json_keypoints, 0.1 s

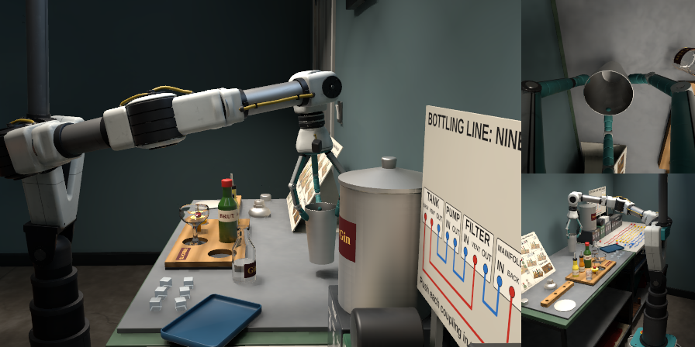R 736 -168 168, 11 0 -99, -85 51 -9, 68, tips 0 -40 199, 36 21 199, -35 20 199. Base. Camera 615 -1276 481, -2 98 -19, 100 2 -2
{"arm": {"points": [723.4, -168.2, 287.2, 774.2, -190.6, 172.0, 698.6, -145.4, 163.8], "thumb": [0.0, -39.8, 198.5], "index": [35.7, 21.4, 199.0], "middle": [-34.8, 20.5, 199.2]}, "base": [0.0, 0.0, 0.000]}

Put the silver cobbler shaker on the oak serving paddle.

{"arm": {"points": [662.9, -149.2, 294.0, 706.8, -165.1, 177.5, 642.7, -129.7, 171.7], "thumb": [0.0, -19.8, 194.6], "index": [7.3, 4.1, 191.1], "middle": [-6.6, 3.6, 191.3]}, "base": [-0.1, -0.2, 0.000]}
